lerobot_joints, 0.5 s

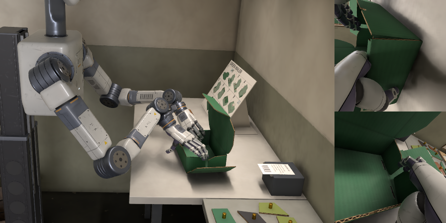R joints 34 9 -55 100 -14 -107 78, 542 -58 41, 13 -8 -99, 83 -53 16, 96, tips 15 -36 106, 21 130 107, 4 130 108, -13 131 104, -31 125 84. L joints 27 31 -31 94 61 -53 -81, 607 134 27, 64 -3 -77, 3 100 -1, 3, tips 17 -42 122, 20 -61 124, 4 -59 125, -12 -58 121, -28 -59 109. Torso joints 693. Base. Camera 348 -1442 745, 7 93 -35, 100 -6 5
{"right_j1.pos": 33.9, "right_j2.pos": 9.0, "right_j3.pos": -55.1, "right_j4.pos": 99.9, "right_j5.pos": -14.0, "right_j6.pos": -107.0, "right_j7.pos": 77.5, "right_grip.pos": 100, "right_thumb_x.pos": 15.0, "right_thumb_y.pos": -36.3, "right_thumb_z.pos": 106.2, "right_index_x.pos": 21.4, "right_index_y.pos": 130.1, "right_index_z.pos": 107.2, "right_middle_x.pos": 3.9, "right_middle_y.pos": 130.4, "right_middle_z.pos": 108.1, "right_ring_x.pos": -12.6, "right_ring_y.pos": 131.0, "right_ring_z.pos": 104.5, "right_little_x.pos": -30.7, "right_little_y.pos": 124.8, "right_little_z.pos": 83.5, "left_j1.pos": 26.6, "left_j2.pos": 30.8, "left_j3.pos": -31.5, "left_j4.pos": 94.4, "left_j5.pos": 61.4, "left_j6.pos": -53.4, "left_j7.pos": -81.1, "left_grip.pos": 3, "left_thumb_x.pos": 17.0, "left_thumb_y.pos": -42.3, "left_thumb_z.pos": 122.0, "left_index_x.pos": 20.4, "left_index_y.pos": -60.7, "left_index_z.pos": 124.1, "left_middle_x.pos": 4.3, "left_middle_y.pos": -59.4, "left_middle_z.pos": 124.8, "left_ring_x.pos": -12.2, "left_ring_y.pos": -58.0, "left_ring_z.pos": 121.1, "left_little_x.pos": -27.9, "left_little_y.pos": -59.1, "left_little_z.pos": 109.3, "t1.pos": 693.5, "forward.pos": 0.0, "left.pos": 0.0, "turn_left.pos": 0.0}

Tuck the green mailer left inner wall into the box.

{"right_j1.pos": 34.0, "right_j2.pos": 9.0, "right_j3.pos": -55.0, "right_j4.pos": 99.8, "right_j5.pos": -13.8, "right_j6.pos": -107.0, "right_j7.pos": 77.5, "right_grip.pos": 100, "right_thumb_x.pos": 15.3, "right_thumb_y.pos": -36.3, "right_thumb_z.pos": 106.3, "right_index_x.pos": 21.4, "right_index_y.pos": 130.1, "right_index_z.pos": 107.2, "right_middle_x.pos": 3.8, "right_middle_y.pos": 130.6, "right_middle_z.pos": 108.5, "right_ring_x.pos": -12.1, "right_ring_y.pos": 131.3, "right_ring_z.pos": 104.7, "right_little_x.pos": -31.2, "right_little_y.pos": 125.1, "right_little_z.pos": 83.1, "left_j1.pos": 22.1, "left_j2.pos": 30.9, "left_j3.pos": -30.9, "left_j4.pos": 96.7, "left_j5.pos": 57.7, "left_j6.pos": -42.9, "left_j7.pos": -87.1, "left_grip.pos": 21, "left_thumb_x.pos": 15.8, "left_thumb_y.pos": -27.7, "left_thumb_z.pos": 122.8, "left_index_x.pos": 20.6, "left_index_y.pos": -71.6, "left_index_z.pos": 124.5, "left_middle_x.pos": 4.2, "left_middle_y.pos": -70.1, "left_middle_z.pos": 124.3, "left_ring_x.pos": -12.4, "left_ring_y.pos": -69.7, "left_ring_z.pos": 121.4, "left_little_x.pos": -26.9, "left_little_y.pos": -68.3, "left_little_z.pos": 109.3, "t1.pos": 693.1, "forward.pos": 0.0, "left.pos": -0.1, "turn_left.pos": 0.0}
